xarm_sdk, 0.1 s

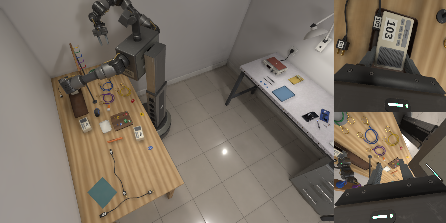R 357 69 464, -31 17 -93, -80 -58 16, 46. L 609 401 35, 40 -26 -88, -56 -83 0, 70. Base. Camera -741 1003 1450, 25 -50 -83, -87 -48 3
right.set_servo_cartesian([356.9, 69.1, 464.1, 170.2, 18.6, -57.1])
right.set_gripper_position(359)
left.set_servo_cartesian([609.1, 400.6, 34.9, -179.8, -28.5, -33.9])
left.set_gripper_position(540)
base.move(0.0, 0.0, 0.0)

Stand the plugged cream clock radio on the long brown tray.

right.set_servo_cartesian([357.0, 69.3, 463.9, 170.2, 18.6, -57.1])
left.set_servo_cartesian([609.3, 400.8, 33.7, -179.8, -28.5, -33.8])
left.set_gripper_position(663)
base.move(0.2, 0.0, 0.0)
